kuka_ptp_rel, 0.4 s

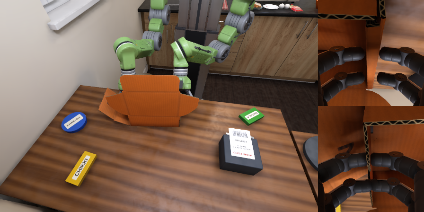R joints -3 -11 61 66 141 123 36, 564 -155 55, 30 8 -95, -28 96 -1, 0, tips 19 -8 129, 18 6 130, -18 6 127, -18 -5 127. L joints -30 -17 50 87 117 120 90, 512 58 59, 50 16 -85, -30 95 0, 16, tips 19 17 130, 18 -15 130, -18 -16 130, -18 16 130. Torso joints 688. Base. Camera 945 148 597, -59 -26 -76, -35 93 -4

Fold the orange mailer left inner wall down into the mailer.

R: GRIP(0.1)
L: PTP_REL {A1 -4.42, A2 -3.00, A3 -4.30, A4 6.07, A5 -3.99, A6 -11.63, A7 9.89}
L: GRIP(4.7)
L: SET_thumb({thumb_x 0.0, thumb_y -6.9, thumb_z 0.9})
L: SET_index({index_x 0.0, index_y 6.3, index_z 0.3})
L: SET_middle({middle_x 0.0, middle_y 6.2, middle_z 0.3})
L: SET_ring({ring_x 0.0, ring_y -5.9, ring_z 0.8})
